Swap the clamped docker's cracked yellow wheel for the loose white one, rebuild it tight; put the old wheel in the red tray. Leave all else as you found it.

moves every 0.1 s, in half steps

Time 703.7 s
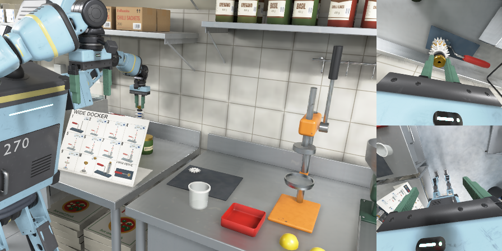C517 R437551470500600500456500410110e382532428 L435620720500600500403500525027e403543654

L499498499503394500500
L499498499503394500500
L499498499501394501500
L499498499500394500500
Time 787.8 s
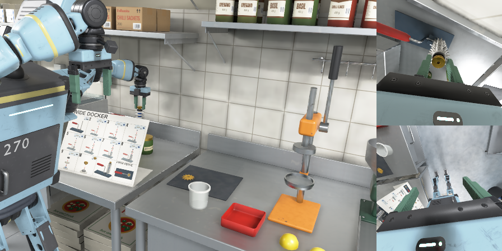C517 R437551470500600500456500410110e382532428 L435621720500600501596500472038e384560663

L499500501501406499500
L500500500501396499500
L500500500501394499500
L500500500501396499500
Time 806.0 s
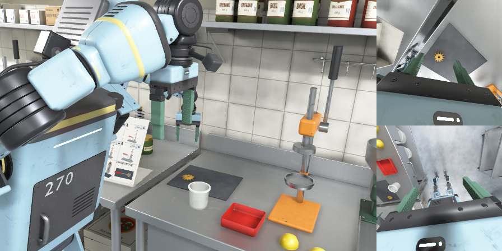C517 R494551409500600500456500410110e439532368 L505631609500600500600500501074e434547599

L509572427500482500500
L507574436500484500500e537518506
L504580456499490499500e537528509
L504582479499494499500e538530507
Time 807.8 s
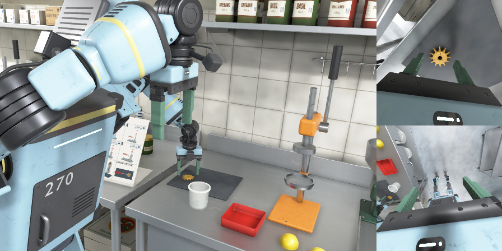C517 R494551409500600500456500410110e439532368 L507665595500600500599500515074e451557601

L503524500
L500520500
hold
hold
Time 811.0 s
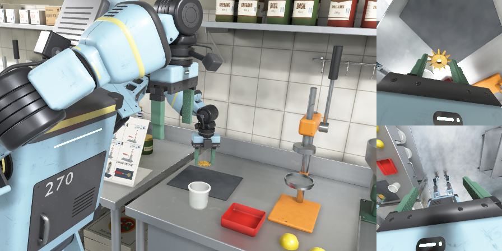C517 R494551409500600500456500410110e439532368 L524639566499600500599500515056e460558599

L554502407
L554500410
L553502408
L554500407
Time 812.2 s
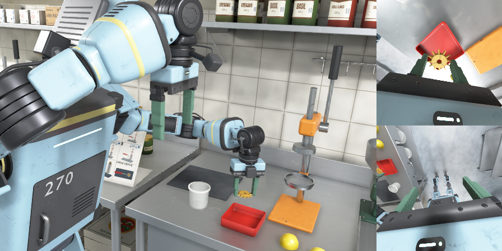C517 R494551409500600500456500410110e439532368 L556643511500600500599500515056e504599567

L501548499
L499530501
L501514501
hold
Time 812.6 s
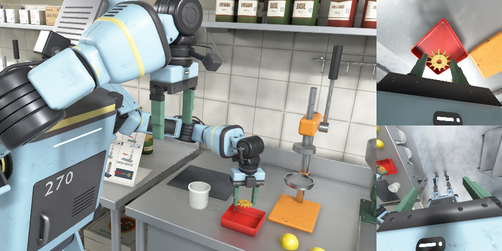C517 R494551409500600500456500410110e439532368 L556651511500600500599500515056e503601566

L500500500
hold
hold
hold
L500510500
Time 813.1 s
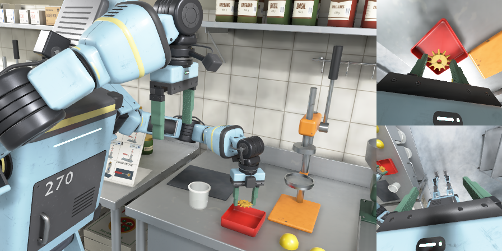C517 R494551409500600500456500410110e439532368 L556651511500600500599500515056e503601566

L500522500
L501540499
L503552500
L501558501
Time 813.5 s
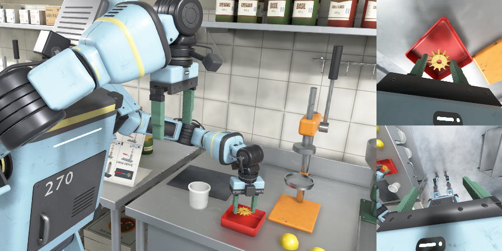C517 R494551409500600500456500410110e439532368 L556660511500600500599500515046e502604566

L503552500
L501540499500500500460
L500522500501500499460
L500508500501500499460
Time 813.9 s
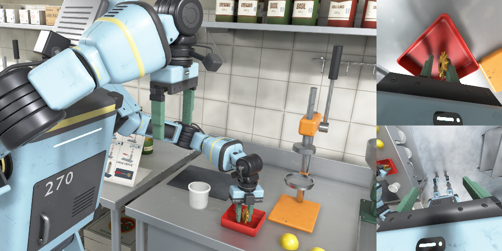C517 R494551409500600500456500410110e439532368 L557667511500600500599500515021e502607564

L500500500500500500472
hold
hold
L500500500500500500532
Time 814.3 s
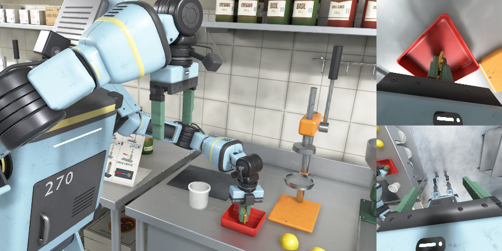C517 R494551409500600500456500410110e439532368 L557667511500600500599500515008e502607564

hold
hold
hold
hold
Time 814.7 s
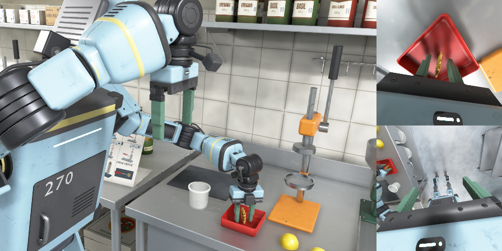C517 R494551409500600500456500410110e439532368 L557667511500600500599500515040e502607564

hold
L500500500500500500520
hold
hold
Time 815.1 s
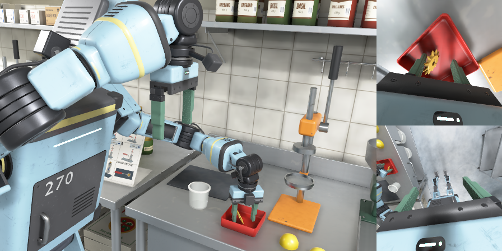C517 R494551409500600500456500410110e439532368 L557667511500600500599500515060e502607564

hold
L500500500500500500520
hold
hold
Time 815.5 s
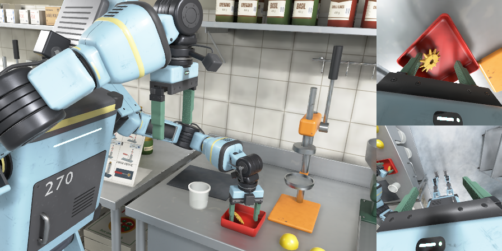C517 R494551409500600500456500410110e439532368 L557667511500600500599500515080e502607564

hold
hold
L500494500
L500488500
L500482500
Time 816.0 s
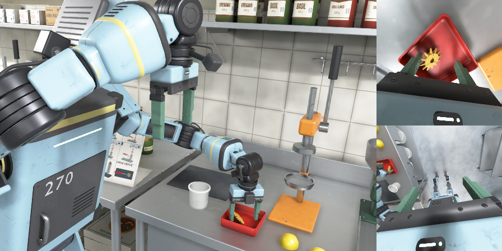C517 R494551409500600500456500410110e439532368 L557666511500600500599500515080e502607564

L500480500
L500478500
L500478500
L501470501
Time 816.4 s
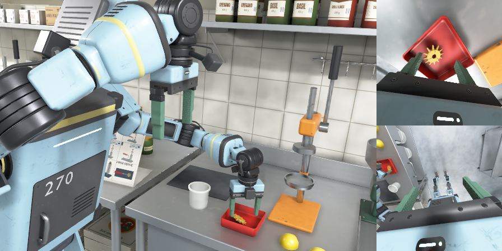C517 R494551409500600500456500410110e439532368 L557661511500600500599500515080e502605565

L501460499
L500440497
L499422496
L493412490
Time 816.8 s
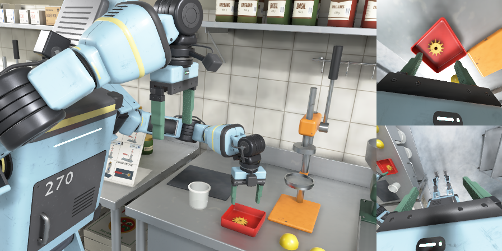C517 R494551409500600500456500410110e439532368 L556646510500600500599500515080e504601566

L487412479
L482420470
L482432465e518470485
L485448470e514468489
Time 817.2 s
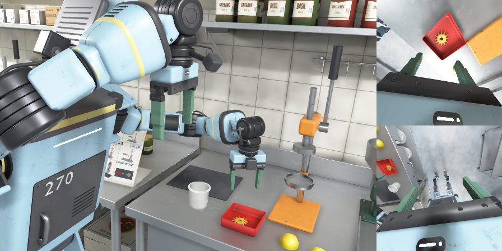C517 R494552409500600500456500410110e439532368 L553630504500600500599500514080e507595563

L489468483e509478494
L494486491e504488496
L499498499
hold
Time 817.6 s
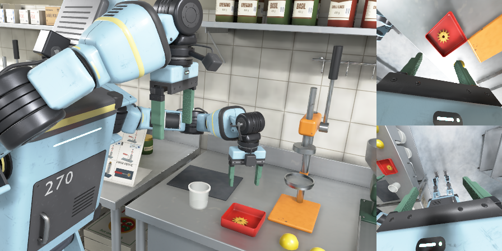C517 R494551409500600500456500410110e438532368 L552627502500600500599500514080e508592562

hold
hold
hold
hold
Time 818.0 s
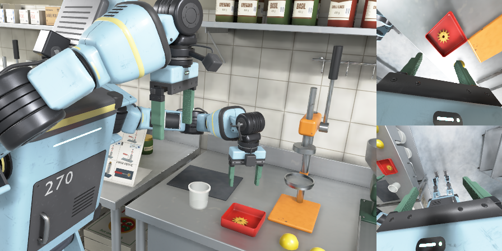C517 R494551409500600500456500410110e438532368 L552627502500600500599500514080e508592562

hold
hold
hold
hold
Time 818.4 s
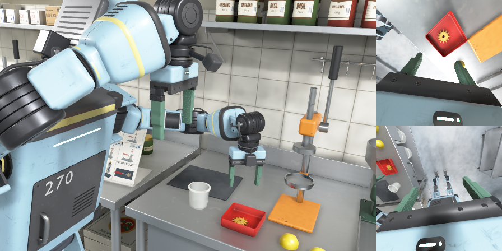C517 R494551409500600500456500410110e438532368 L552627502500600500599500514080e508592562

done
